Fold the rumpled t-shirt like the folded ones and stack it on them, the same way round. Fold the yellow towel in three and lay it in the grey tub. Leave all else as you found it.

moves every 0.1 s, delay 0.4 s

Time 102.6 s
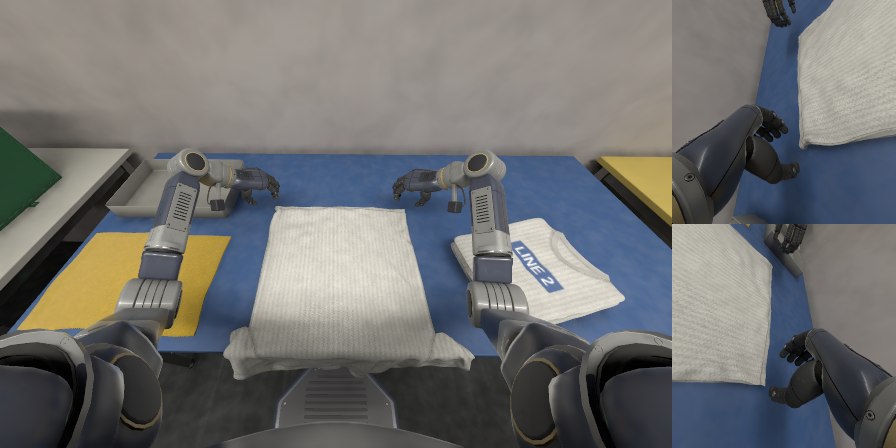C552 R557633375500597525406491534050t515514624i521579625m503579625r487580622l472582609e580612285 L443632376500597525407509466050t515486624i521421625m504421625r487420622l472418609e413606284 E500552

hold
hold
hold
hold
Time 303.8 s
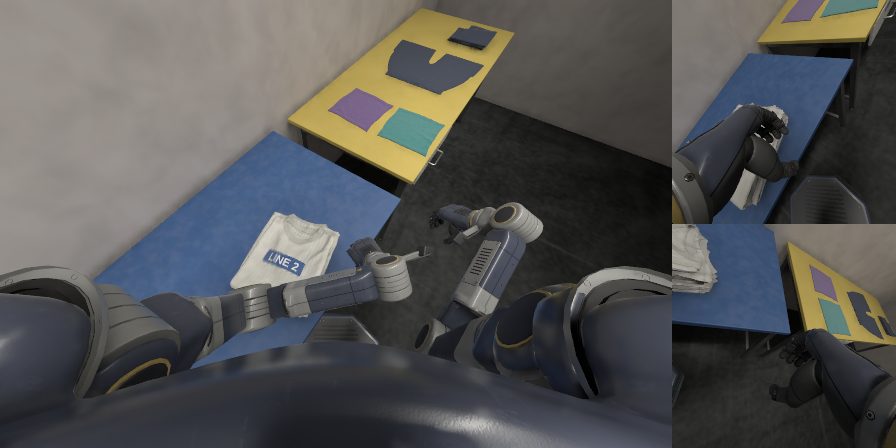C562 R581656322503600492462509592045t515517624i521577625m504576625r488577622l473580609e553630243 L526656299513599496538492408045t515483625i521423625m504423625r488422622l473421609e454627261 E500562

B479523573
B478524576
B478525578
R499499498 B478525579
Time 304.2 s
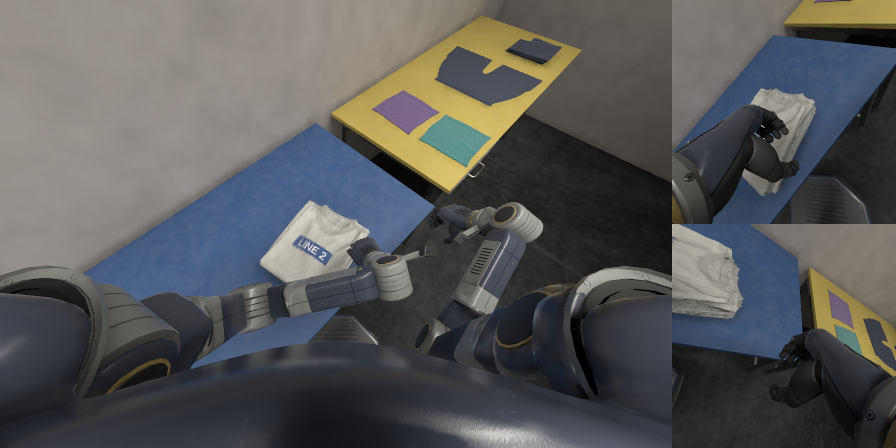C562 R581656322503600492462509592045t515517624i521577625m504576625r488577622l473580609e553630243 L526657299513599496538492408045t515483625i521423625m504423625r488422622l473421609e453626260 E500562

B478525580
B478525579
B479525576
B480524573
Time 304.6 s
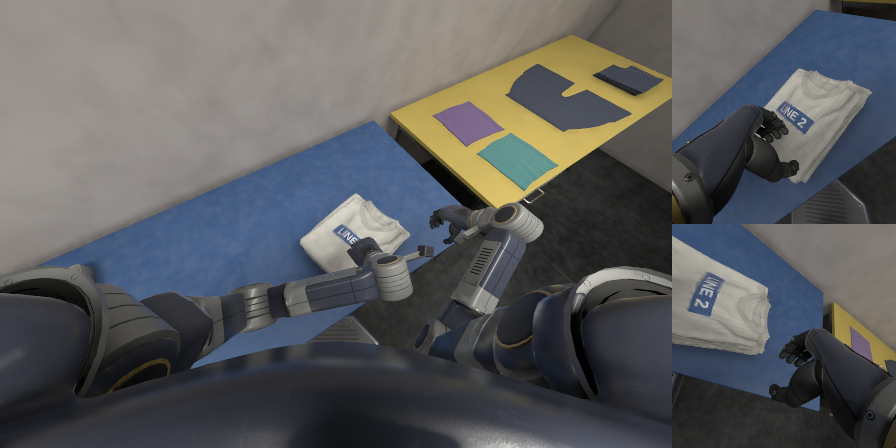C562 R582656322503600492462509592045t515517624i521577625m504576625r488577622l473580609e553630244 L526656299513599496538492408045t515483625i521423625m504423625r488422622l473421609e453626260 E500562

B481522570
B482520565
B483519560
B485517553
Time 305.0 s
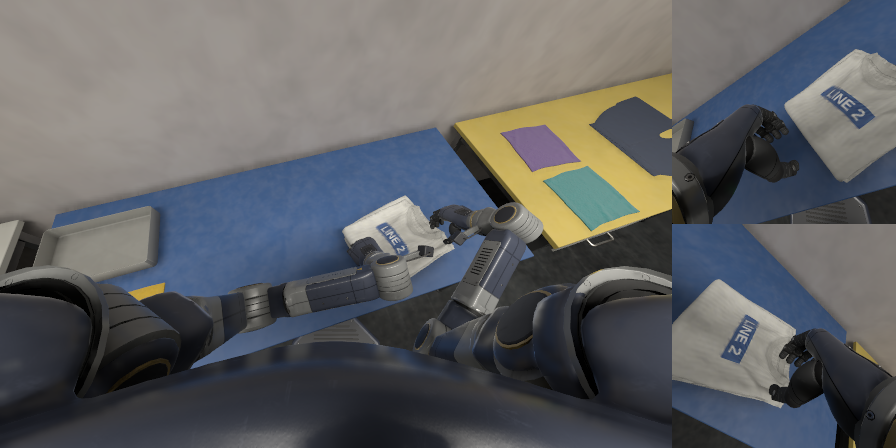C562 R582656322504600492462509592045t515517624i521577625m504576625r488577622l473580609e553630244 L526656299513599496538492408045t515483625i521423625m504423625r488422622l473421609e454626260 E500562

B487515546
B490513539
B492510531
B494507522
